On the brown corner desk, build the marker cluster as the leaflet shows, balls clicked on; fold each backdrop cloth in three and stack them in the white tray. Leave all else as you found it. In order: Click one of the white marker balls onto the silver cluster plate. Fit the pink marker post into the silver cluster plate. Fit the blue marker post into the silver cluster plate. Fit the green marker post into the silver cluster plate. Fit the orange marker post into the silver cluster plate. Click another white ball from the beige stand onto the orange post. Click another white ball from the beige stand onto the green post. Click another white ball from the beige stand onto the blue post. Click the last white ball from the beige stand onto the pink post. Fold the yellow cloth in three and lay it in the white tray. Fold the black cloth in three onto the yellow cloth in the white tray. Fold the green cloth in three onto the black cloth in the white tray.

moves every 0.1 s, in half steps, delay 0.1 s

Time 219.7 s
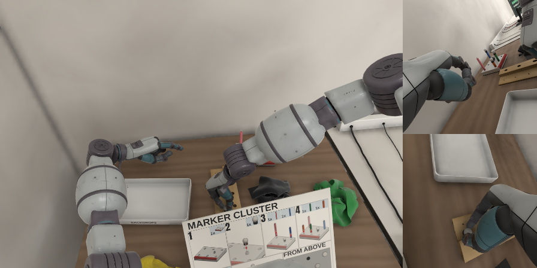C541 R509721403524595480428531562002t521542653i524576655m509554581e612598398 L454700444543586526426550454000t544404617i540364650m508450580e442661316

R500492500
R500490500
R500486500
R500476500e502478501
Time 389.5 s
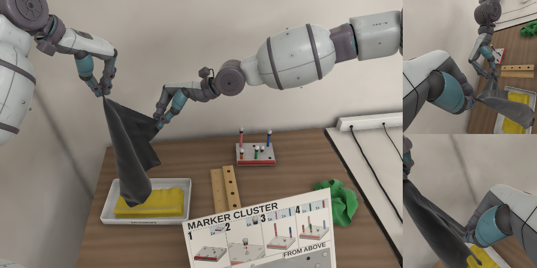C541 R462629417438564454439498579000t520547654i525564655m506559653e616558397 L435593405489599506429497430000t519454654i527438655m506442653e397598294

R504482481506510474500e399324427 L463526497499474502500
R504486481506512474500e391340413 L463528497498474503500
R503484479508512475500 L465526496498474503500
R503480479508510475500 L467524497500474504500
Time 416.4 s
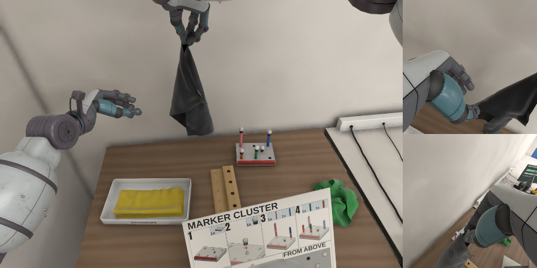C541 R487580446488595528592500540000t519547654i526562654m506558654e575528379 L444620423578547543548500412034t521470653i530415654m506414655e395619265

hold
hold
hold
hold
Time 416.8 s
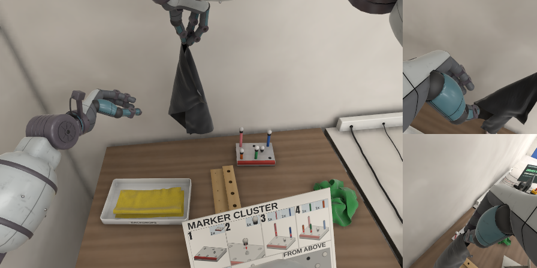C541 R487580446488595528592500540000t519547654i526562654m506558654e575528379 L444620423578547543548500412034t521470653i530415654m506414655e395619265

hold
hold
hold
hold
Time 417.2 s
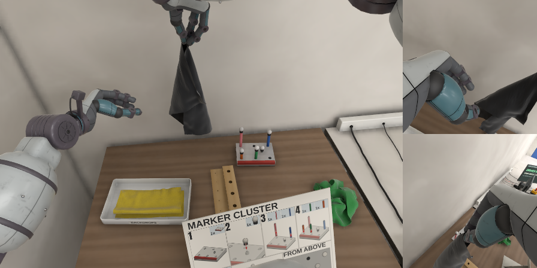C541 R487580446488595528592500540000t519547654i526562654m506558654e575528379 L444620423578547543548500412034t521470653i530415654m506414655e395619265

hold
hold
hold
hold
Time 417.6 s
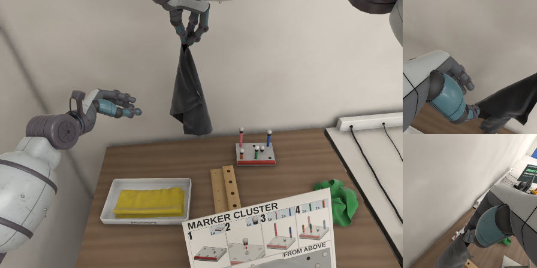C541 R487580446488595528592500540000t519547654i526562654m506558654e575528379 L444620423578547543548500412034t521470653i530415654m506414655e395619265

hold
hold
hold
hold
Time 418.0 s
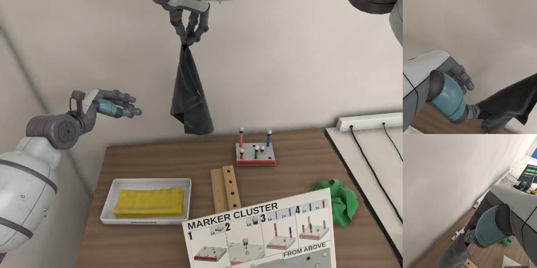C541 R487580446488595528592500540000t519547654i526562654m506558654e575528379 L444620423578547543548500412034t521470653i530415654m506414655e395619265

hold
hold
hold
L508498498498504508500
L519498495496508514500
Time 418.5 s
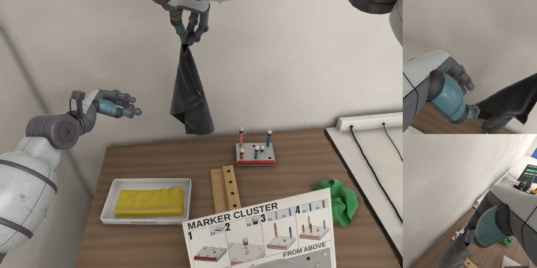C541 R487580446488595528592500540000t519547654i526562654m506558654e575528379 L444620423577547542548500412034t521469653i530415654m506414655e395619265

L533496491494512522500
L543496490494514529500
L547492491494516534500
L548494489492518533500
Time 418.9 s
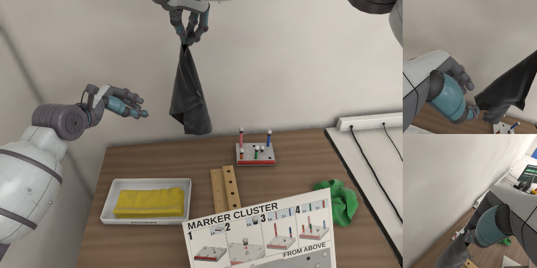C541 R487579446488595528592500540000t519547654i526562654m506558654e575528379 L451620421571561534539505408034t521469653i530415654m506414655e395618268

L547494488492518533500
L547496488492518533500e503486539
L548496489493518531500e505486542
L548494489492518533500e508488546
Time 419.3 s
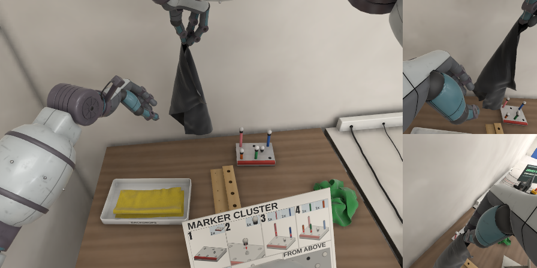C541 R487580446488595528592500540000t519547654i526562654m506558654e575528379 L461620418559578522526508404034t521469653i530415654m506414655e395616276

Re504506505 L548496489492518533500e510490550
L549496492492518533500e511490553
L548498493492518533500
L550496494493518531500
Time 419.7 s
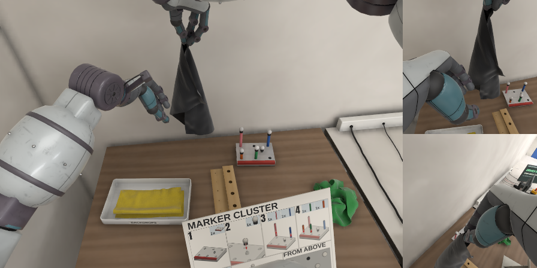C541 R488580446488595528592500540000t519547654i526562654m506558654e575528380 L470620415541590512512508401034t521469653i530415654m506414655e397613285

L548494493497516533500
L547496495500514535500
L546494497505514535500
L547498500508514535500m500501499
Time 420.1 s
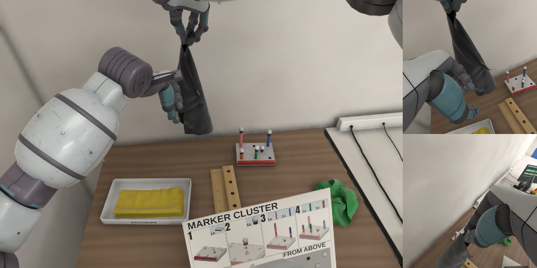C541 R487580446488595528592500540000t519547654i526562654m506558654e575528380 L479620414519598508499508400034t521469653i530415654m506414655e400611297

L546498501509512533500
L545498503509512533500
L545498503510512534500
L545500503510512534500t500499500i500501500
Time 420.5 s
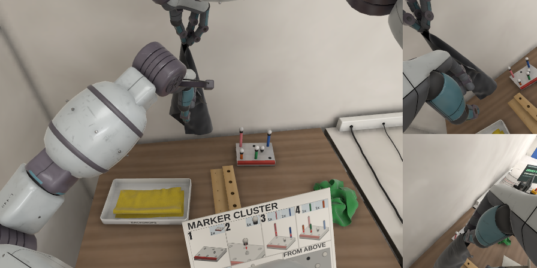C541 R487580446488595528592500540000t519547654i526562654m506558654e575528380 L487619414496599513488513402034t521469653i530415654m506416654e405610307

L545500503510512534500t500497500e523486548
L545498503510512534500t500499500
L545500503510512534500
L544500505509512533500
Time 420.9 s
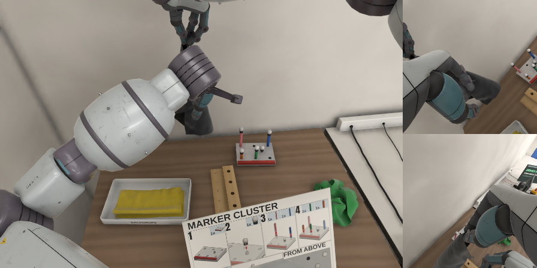C541 R487580446488595528592500540000t519547654i526562654m506558654e575529380 L495619415474594522476516404032t522468653i530416654m506415654e409608317

L540502507509512533500
L533504510510512534500
L528504516510512534500t500497500i500501500
L523506520513512533500t500499500
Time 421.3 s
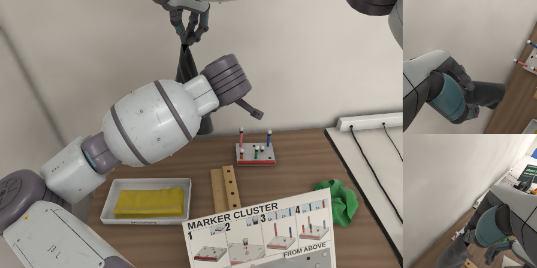C541 R488580446488595528592500540000t519547654i526562654m506558654e575528380 L502619418455583532464515408032t522468653i530416654m506415654e416606326

L516506524516512532500t500498500i500501500
L510508527518512532500t500494499i500504499m500502500e509492512
L500510535519512530500t499500500i500501500e502494504
L496512539519514527500t500498500i500501500m500501500e498500499
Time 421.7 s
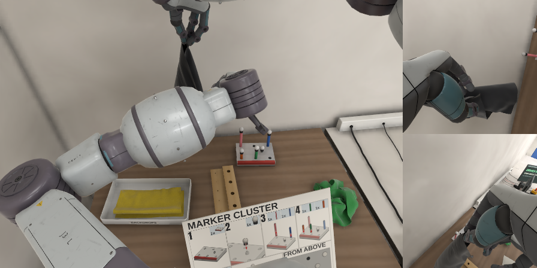C541 R488579446488595528592500540000t519547654i526562654m506558654e575528380 L504619423440567545453516413026t522464653i530419654m506416654e419605331

L491512534515512523500t500503501i500499501m500500501e498504496
L492508525511508516500m500501500e498504496
L495502516508504510500m500501500e498500496
hold
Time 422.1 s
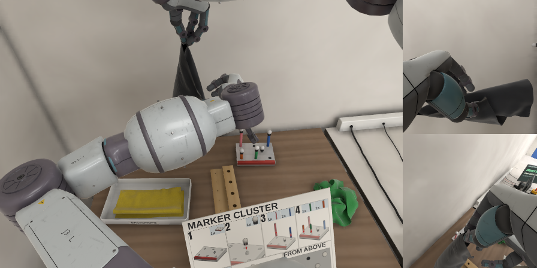C541 R487579446488595528592500540000t519547654i526562654m506558654e575528380 L502621431435553555445517418028t521466653i530418655m506417654e419605331

hold
hold
hold
hold
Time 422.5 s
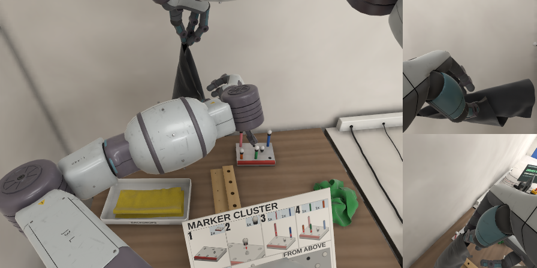C541 R488579446488595528592500540000t519547654i526562654m506558654e575528380 L503621431435552555444517419028t521466654i530418655m506418654e419605331

hold
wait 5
L496504502
L491506507
L486510512
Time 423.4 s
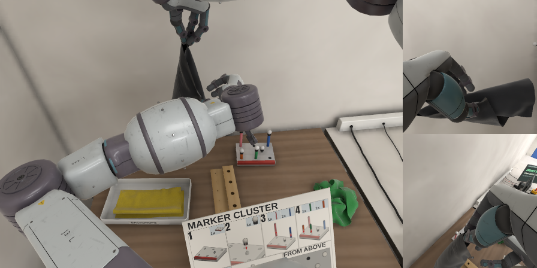C541 R488580446488595528592500540000t519547654i526562654m506558654e575528380 L502621431435552555444517419028t521466654i530418655m506418654e419605331

L484514516
L484516516
L484516516t500499500i500501500
L484514516
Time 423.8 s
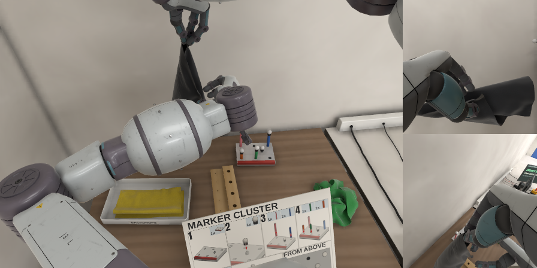C541 R487580446488595528592500540000t519547654i526562654m506558654e575528380 L499624434435552555445517418028t521466654i530418655m506418654e418606329

L484514516
L486512512
L489510510
hold
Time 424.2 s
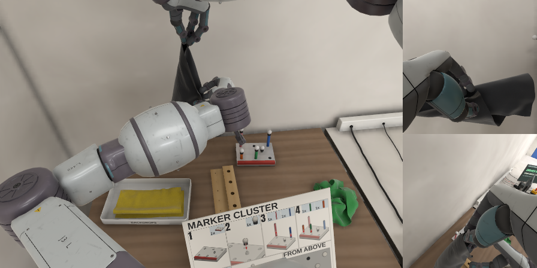C541 R488580446488595528592500540000t519547654i526562654m506558654e575528380 L496626437435552555445517419026t521465653i530419655m506418654e417607328

hold
hold
hold
L500500500
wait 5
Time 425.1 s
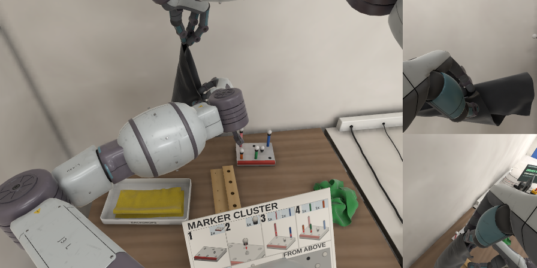C541 R487580446488595528592500540000t519547654i526562654m506558654e575528380 L495627438435552555444517419026t521465653i530419655m506418654e417608328

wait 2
L497502501t500497500i500504500m500502501
L496502502t500494500i500506500m500504501
L496502502i500506500m500505500
Lt500495500i500506500m500506500
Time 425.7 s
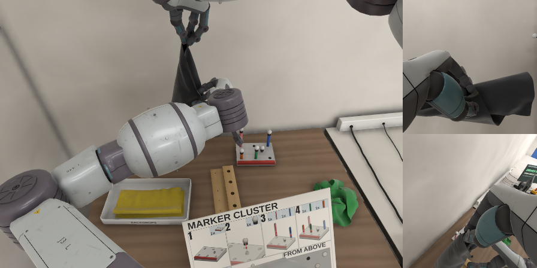C541 R487580446488595528592500540000t519547654i526562654m506558654e575528380 L495628438435552555445517419021t522463654i530422655m506420655e417608327

Lt500495500i500506500m500506500
Lt500495500i500506500m500506500
Lt500495500i500507500m500506500
Lt500495500i500507500m500506500
